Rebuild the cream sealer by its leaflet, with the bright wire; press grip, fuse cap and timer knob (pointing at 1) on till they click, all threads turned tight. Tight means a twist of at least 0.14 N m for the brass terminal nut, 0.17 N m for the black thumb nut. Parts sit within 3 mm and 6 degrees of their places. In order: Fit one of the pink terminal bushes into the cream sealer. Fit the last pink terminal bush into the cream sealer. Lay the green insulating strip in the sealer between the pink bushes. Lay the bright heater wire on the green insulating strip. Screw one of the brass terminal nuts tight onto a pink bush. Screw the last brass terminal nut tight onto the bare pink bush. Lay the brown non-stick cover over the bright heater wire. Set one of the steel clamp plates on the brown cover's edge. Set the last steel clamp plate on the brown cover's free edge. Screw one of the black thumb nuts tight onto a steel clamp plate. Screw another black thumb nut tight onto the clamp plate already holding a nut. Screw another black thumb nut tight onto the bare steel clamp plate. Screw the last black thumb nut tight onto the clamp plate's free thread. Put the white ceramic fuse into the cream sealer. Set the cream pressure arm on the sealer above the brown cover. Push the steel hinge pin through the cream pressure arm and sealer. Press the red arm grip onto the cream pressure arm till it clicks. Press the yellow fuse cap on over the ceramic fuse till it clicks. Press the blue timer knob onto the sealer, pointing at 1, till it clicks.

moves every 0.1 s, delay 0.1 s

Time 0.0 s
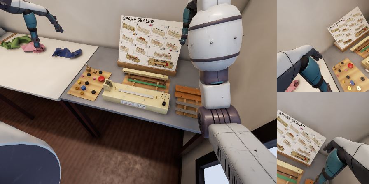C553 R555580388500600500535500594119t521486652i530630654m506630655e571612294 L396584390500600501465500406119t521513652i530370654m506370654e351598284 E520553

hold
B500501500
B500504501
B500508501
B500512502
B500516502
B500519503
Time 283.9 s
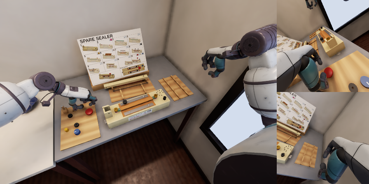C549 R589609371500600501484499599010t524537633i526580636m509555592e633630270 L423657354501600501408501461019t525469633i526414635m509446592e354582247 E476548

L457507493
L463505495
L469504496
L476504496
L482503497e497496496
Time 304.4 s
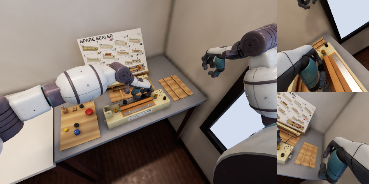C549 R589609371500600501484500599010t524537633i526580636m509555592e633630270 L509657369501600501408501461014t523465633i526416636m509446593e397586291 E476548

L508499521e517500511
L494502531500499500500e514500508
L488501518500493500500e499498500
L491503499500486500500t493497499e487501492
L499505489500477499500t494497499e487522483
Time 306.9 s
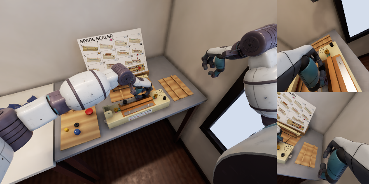C549 R589609371500600501484499599010t524537633i526580636m509555592e633630270 L509658374501600502416502446006t525462633i527424634m509446584e399597288 E476548

L501499501499514499500m500500497
L501499501500515499500
L501499500500515500500m500499498
L502499500500515500500
L502499501500514500500e509496508
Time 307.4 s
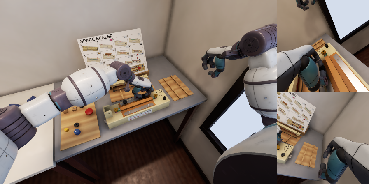C549 R589609371500600501484499599010t524537633i526580636m509555592e633630270 L509658374501600501405502468007t525462633i526424635m509446580e401596290 E476548

L502499500500514500500m500499499
L501499500499514500500
L502499500499515500500
L502499500500514500500
L502499500500510500500
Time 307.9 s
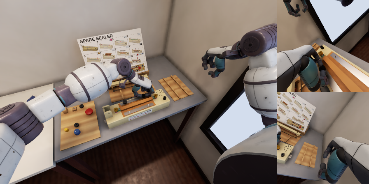C549 R589609371500600501484499599010t524537633i526580636m509555592e633629270 L510657374502600501401502488007t526462633i527424635m509445579e406595293 E476548

L501499500500507500500
L501499500500506500500
L501499500500506501500
L501499499499505501500
L501499499499504500500
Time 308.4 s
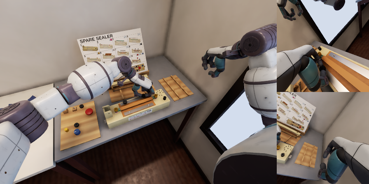C549 R589609371500600501484499599010t524537633i526580636m509555592e633629270 L510657374502600501400502502007t527462633i526424635m509445579e409595294 E476548

L501499499500503500500
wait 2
L501499500t499483492i503517491
Lt500496498i501505498
Lt500501500i500500501
Li500499500
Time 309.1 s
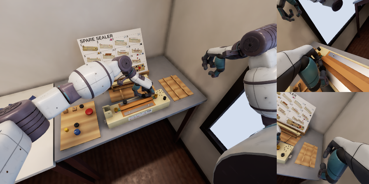C549 R589609371500600501484499599010t524537633i526580636m509555592e633630270 L510657374502600501400502505008t527462633i526424635m509445579e410595295 E476548

hold
Lt499500499i500499499
Lt500503499i500497499
Lt498507499i499491499m500501505
Lt497508500m500502509
L500500500t497504500i499496500m500502509
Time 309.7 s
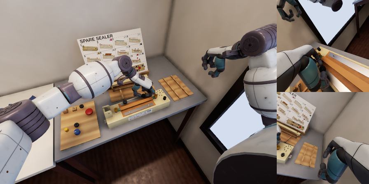C549 R589609371500600501484499599010t524537633i526580636m509555592e633630270 L510657374502600501400502505016t527468633i526418635m509445580e411595295 E476548

Lt499499501m500500508
Lm500499505
Lm500499504
Lt500499500
hold
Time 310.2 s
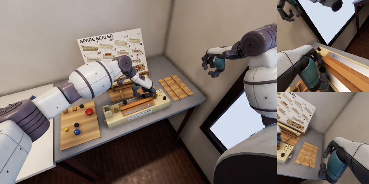C549 R589609371500600501484499599010t524537633i526580636m509555592e633630270 L510657374502600501400502506020t524470633i525414635m509446592e411595295 E476548

hold
L500498500
L500492500
L498485500
L492478499e490487501
L483477497e483486498
L469481494e474489491
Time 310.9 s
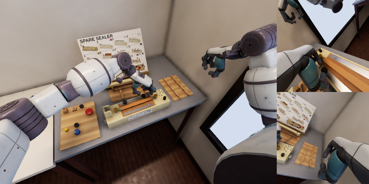C549 R589609371500600501484499599010t524537633i526580636m509555592e633630270 L509652374502600501400502506019t524469633i525414635m509446593e409593295 E476548

L458491491499499500500e468496484
L449497491e464498479
L446501491499498500500e464499477
L445504490e465500475
L445505489499498500500e467500474
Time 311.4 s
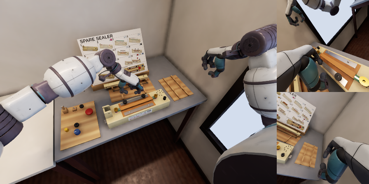C549 R589609371500600501484499599010t524537633i526580636m509555592e633630270 L491647371501600501400501504019t524469633i525414635m509446593e393590287 E476548

L446505487e468500473
L446506485500498501500e468500471
L448506482500498501500e469500469
L449505480500498501500e469498468
L450504476499498500500e470498466
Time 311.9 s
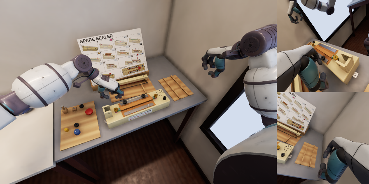C549 R589609371500600501484499599010t524537633i526580636m509555592e633630270 L464650364501600501400501501019t524469633i525414635m509446593e376590273 E476548

L452506472499498500500e471499463
L453505470499498501500e472498461
L454505469e473496461
L455507469499498500500e475496461
L458506470
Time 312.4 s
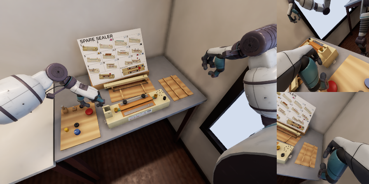C549 R589609371500600501484499599010t524537633i526580636m509555592e633630270 L437652350500600500400500497019t524469633i525414635m509446593e361589254 E476548

L462506473
L467509476499499501500
L473511481
L481513486
L489513493
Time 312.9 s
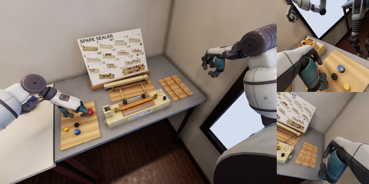C549 R589609371500600501484499599010t524537633i526580636m509555592e633630270 L418656337500600500400500495019t524469633i525414635m509446593e352588237 E476548

L495512498e499501498
L499507500500500500500
hold
hold
hold
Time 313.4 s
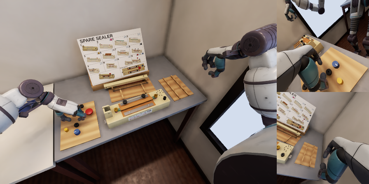C549 R589609371500600501484499599010t524537633i526580636m509555592e633629270 L415661335500600500400500495019t524469633i525414635m509446593e351588235 E476548

hold
hold
hold
L501500499
hold
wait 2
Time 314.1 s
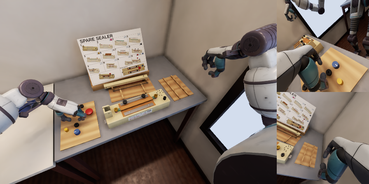C549 R589609371500600501484499599010t524537633i526580636m509555592e633629270 L415661335500600500400500495019t524469633i525414635m509446593e351588235 E476548

L499505497
L499510494
L499516493
L499517496
L499517499
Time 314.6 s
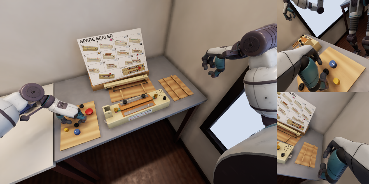C549 R589609371500600501484499599010t524537633i526580636m509555592e633630270 L415664333500600500400500495019t524469633i525414635m509446593e351590233 E476548

L500515500
L500511500
L500508500
hold
hold
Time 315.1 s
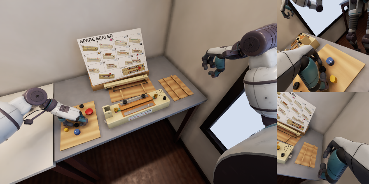C549 R589609371500600501484499599010t524537633i526580636m509555592e633629270 L415671332500600500400500495019t524469633i525414635m509446593e353593233 E476548

hold
Lt500499500i500501500
Lt500495500i501505500
hold
Li501505501
Li500504501
Lt499499500i500505500
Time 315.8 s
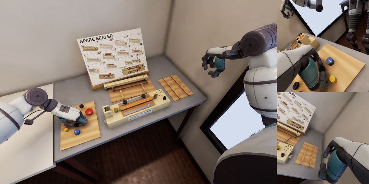C549 R589609371500600501484499599010t524537633i526580636m509555592e633629270 L415671332500600500400500495012t525465633i526419635m509446593e353593233 E476548

Lt499498500i500506500
Lt500501499i500501499
Lt501498498i501502498m500500497
Lt501497498i501503498m500501496
Lt501496499i501504499
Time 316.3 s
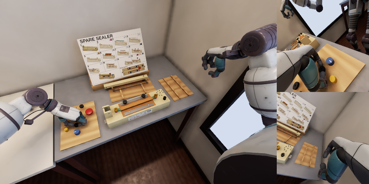C549 R589609371500600501484499599010t524537633i526580636m509555592e633629270 L415671332500600500400500495011t524465633i526423636m509446593e353593233 E476548

L500495500m500500496
L500490500t500496499i500504499m500500496
L500483500i500505498m500500496e496490499
L500478500m500500496e495488499
L500471501e494486499
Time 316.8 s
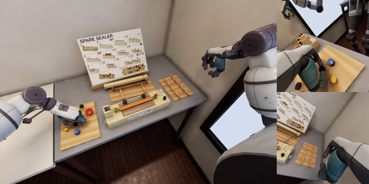C549 R589609371500600501484499599010t524537633i526580636m509555592e633629270 L415668332500600500400500495009t525464633i526423635m509446586e352591233 E476548

L502467500m500500496e494487499
L509462503500498499500e495486502
L519462504500497499500m500499497
L533470507500496500500
L545480509499494500500
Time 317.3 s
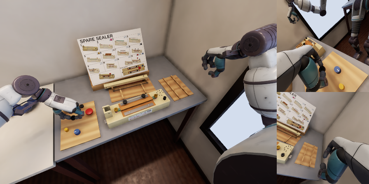C549 R589609371500600501484499599010t524537633i526580636m509555592e633630270 L417653333500600500400500493009t524464633i526424635m509446581e349585233 E476548

L552488511500493500500m500499499
L553491512500492499500e511502524
L553493512501492499500
L552492511501492499500
L553493510501492500500
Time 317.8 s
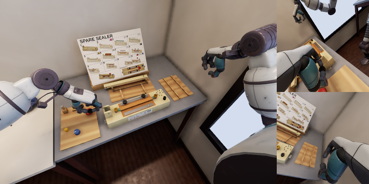C549 R589609371500600501484499599010t524537633i526580636m509555592e633630270 L443644339500600500402500481010t524464633i526424635m509444579e354585244 E476548

L553492511501492500500e517503529
L553492511501492500500e518502530
L552493512501492499500e520502530
L552495511501493499500
L549498510501494499500
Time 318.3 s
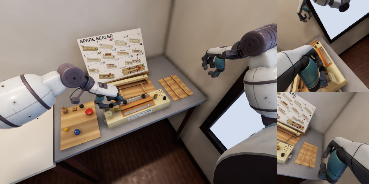C549 R589609371501600501484500599010t524537633i526580636m509555592e633629270 L469640344500600501406500467010t524464633i526424635m509444579e363587259 E476548

L540509508501495500500
L529521506
L516527503
L506527501
L500521500501499499500
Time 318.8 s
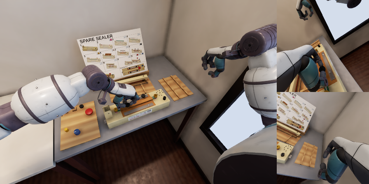C549 R589610371500600501484500599010t524537633i526580636m509555592e633630270 L487644347500600501408501461010t524464633i526424635m509444579e374593269 E476548

L500516500
hold
L500503500
hold
hold
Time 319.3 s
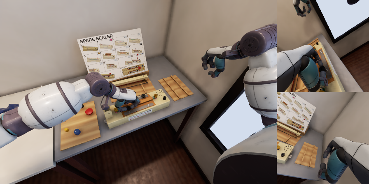C549 R589609371500600501484499599010t524537633i526580636m509555592e633630270 L488652348501600502408502460010t524464633i526424635m509444579e375597268 E476548

hold
L500500499
L501500497499501501500
L502500496
L503501495
L502503496e499498500
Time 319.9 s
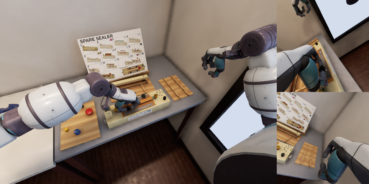C549 R589609371500600501484499599010t524537633i526580636m509555592e633630270 L488652347500600501408501461010t524464633i526424635m509444579e375596268 E476548

L501503497
L500502499
L500503500
L500503500
L501503500
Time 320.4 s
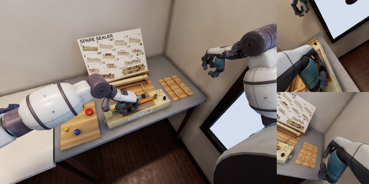C549 R589609371500600501484499599010t524537633i526580636m509555592e633630270 L489654345500600501408501461010t524464633i526424635m509444579e375596268 E476548

L501503500
L500503500
L499503500
hold
L500502500
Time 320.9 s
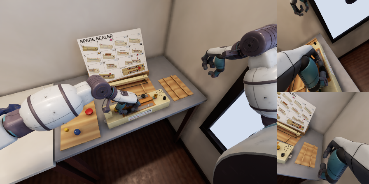C549 R589609371500600501484499599010t524537633i526580636m509555592e633630270 L489655345500600501408501461010t524464633i526424635m509444579e375597267 E476548

L500502501
L500503500
L500503500
L500503500
hold
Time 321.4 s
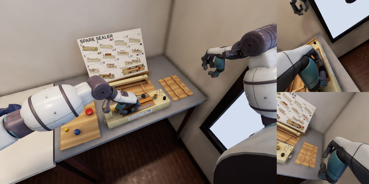C549 R589609371500600501484499599010t524537633i526580636m509555592e633630270 L489656346500600501408501461009t524463632i526424636m509444579e375597267 E476548

hold
L500500500
hold
hold
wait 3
L498501504501500500500t500498500i500502499
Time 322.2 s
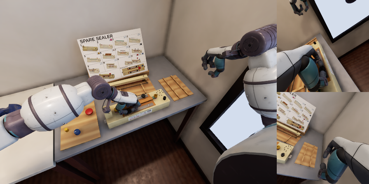C549 R589609371500600501484499599010t524537633i526580636m509555592e633630270 L489656346500600501408500461009t524463632i526424635m509444579e375597267 E476548

L495502507t500499500i500501500
L488502508t500501500i500499500
L484501504
L493501486t500502500i500500499
L508501471t499503500i500501499
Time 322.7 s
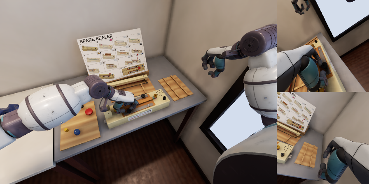C549 R589610371500600501484499599010t524537633i526580636m509555592e632630269 L485656347500600502408501461011t526463632i526419637m509444579e374597266 E476548

L521501476t499504500i501503498
L523500497t499502500i501507497
L512498523t500500501i500499499m500501504
L494500534m500500507e509493514
L477501524m500500507e495491500
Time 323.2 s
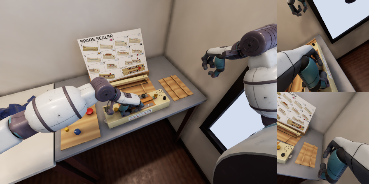C548 R589609371500600501484499599010t524537633i526580636m509555592e633630270 L493657344500600502408501461015t527468633i526420635m509445580e377600269 E476548

L472503507t492496499m500501506e486494488
L488506481t493497498m500501504e485502482
L506501468t496500500m500501504e490505485
L522500476e503506499
L525500496t500501501i501506499
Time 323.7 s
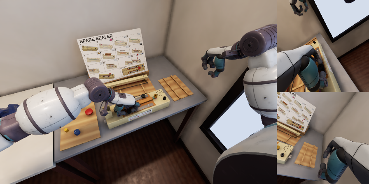C549 R589610371500600500484500599010t524537633i526580636m509555592e633630269 L487657343500600502408501460015t523465632i525413636m509446589e373598264 E476548

L512498522t501501500m500500501
L494500534m500499502
L477500524i500499500
L474501505t493495498i500499500
L489503479t497497499
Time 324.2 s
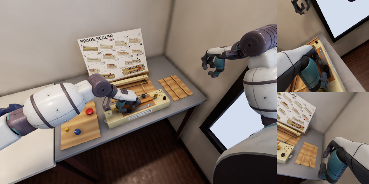C549 R589609371500600501484499599010t524537633i526580636m509555592e633630270 L487657350500600502408501461014t525466633i526418635m509445592e377598269 E476548

L505502467e489502486
L521501477t498503501
L524500498i501505498
L512499523t500501500
L494500533i500501500
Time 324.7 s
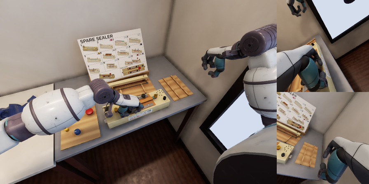C549 R589609371500600501484499599010t524537633i526580636m509555592e633630270 L492657342500600502408501461014t523466633i526417635m509445592e376599267 E476548

L477500523
L475501505t493495498
L489503479t498497499e484498483
L505502467t498502500
L520501477
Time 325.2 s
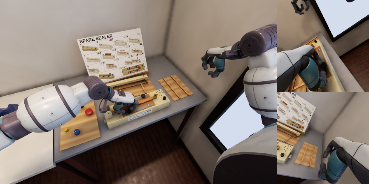C549 R589610371500600500484500599010t524537633i526580636m509555592e632630269 L486657345500600502408501460014t524464633i525414637m509445592e373598265 E476548

L524501498t500501500
L512498523
L494500533
L477500523
L474501505e486494489
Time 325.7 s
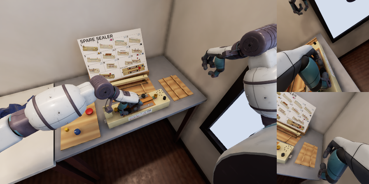C549 R589609371500600501484499599010t524537633i526580636m509555592e633630270 L489657349500600502408501460018t529470635i526418635m509445592e377599269 E476548

L488502479t497497499e484497483
L505501467e489502485
L521501476t498502501e503506499
L524502497t500501501
L512499523t501501500
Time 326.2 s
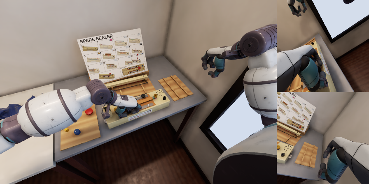C549 R589609371500600501484499599010t524537633i526580636m509555592e633630270 L490657341500600502408501461013t523465633i526418635m509445592e374599265 E476548

L494499534
L477500523
L474501505t493495498
L489503479t496497499
L505502467t497501500e489502486
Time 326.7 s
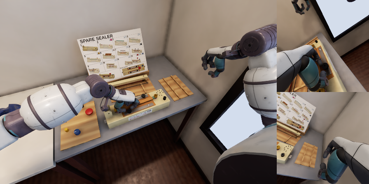C549 R589610371500600501484500599010t524537633i526580636m509555592e633630269 L485657348500600502408501461011t526463632i526418635m509445592e375598267 E476548

L521501477t498502500
L524501498500500500500t500501500i501505498
L512499523
L494500533
L477499523t498498500
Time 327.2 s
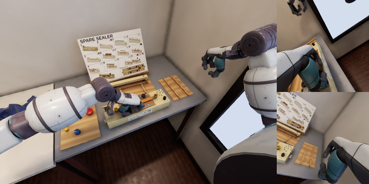C549 R589609371500600501484499599010t524537633i526580636m509555592e633630270 L492657345500600501408500460017t530469634i526418635m509445592e377599268 E476548

L474501505t493494498i500499500
L488503479e485498483
L505502467e489501486
L521500477t498503501i500502500
L524501497t500502500i501506499
